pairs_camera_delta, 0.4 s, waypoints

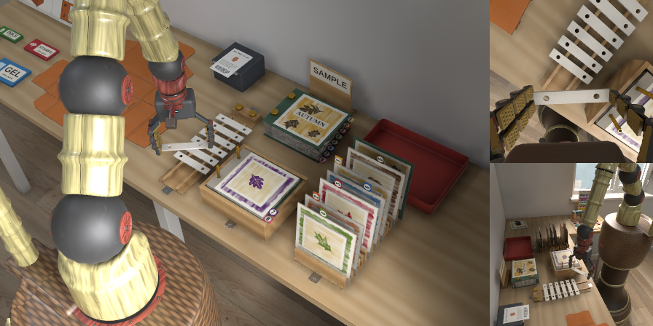R -155 -43 1625, 8 66 75, 100 -6 -5, 119. Base. Camera 2075, -8 -66 -75

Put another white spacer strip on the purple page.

position x=+30 y=-12 z=-27 rotation rx=-1.7 ry=-15.5 rz=-17.7 grip=-10 | base forward=+0 left=+0 turn_left=+0.0
